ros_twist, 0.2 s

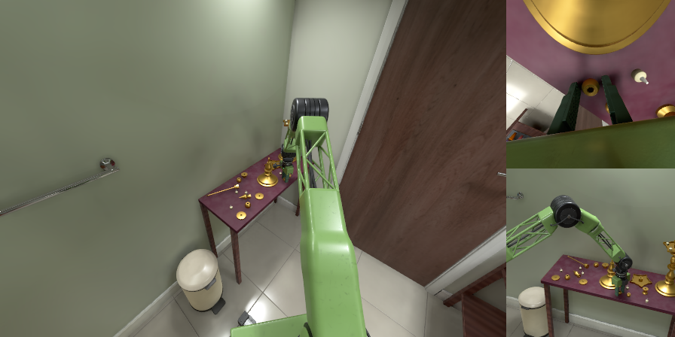R 966 -188 701, 0 0 -100, 99 15 0, 37. Base. Head -9 35. Camera 27 182 1504, 81 -12 -58, -15 -99 0

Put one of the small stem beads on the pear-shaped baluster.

twist: {linear: {x: 0.000, y: 0.000, z: 0.000}, angular: {x: 0.00, y: 0.00, z: 0.00}}
gripper: {position: 0.000}
cmd_vel: {linear: {x: 0.000, y: 0.000}, angular: {z: 0.00}}
head: {pan: 0.00, tilt: 0.00}
